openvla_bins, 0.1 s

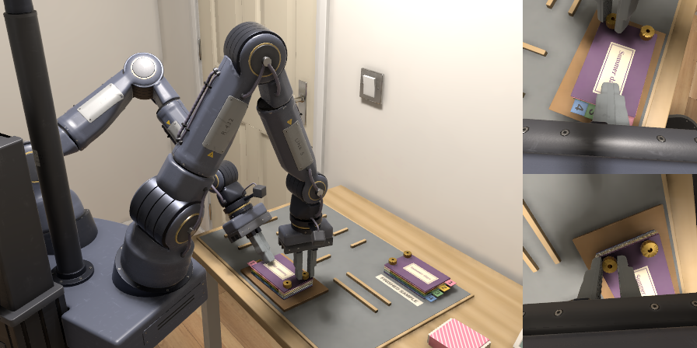R 98 221 1256, 1 90 44, -95 14 -27, 18. L 16 197 1316, 51 86 -5, -64 34 -69, 0. Base. Camera 805, -2 -90 -44

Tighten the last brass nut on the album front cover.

128 128 128 129 167 147 23 128 128 128 128 128 128 1 128 128 128
